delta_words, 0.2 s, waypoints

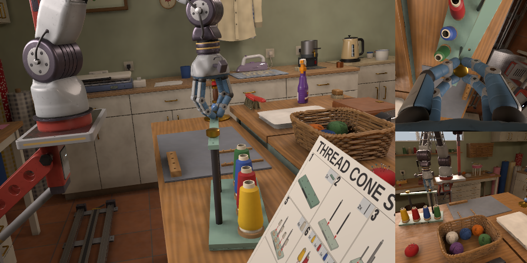R 24 212 931, 1 100 0, -92 1 -38, 2, tips 19 -9 146, 18 9 146, -18 8 146, -18 -10 146. Base. Camera 458, -2 27 96, 100 8 0

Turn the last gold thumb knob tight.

R right 0 cw 23 open 1t500500501i500500500m500500501r500501499
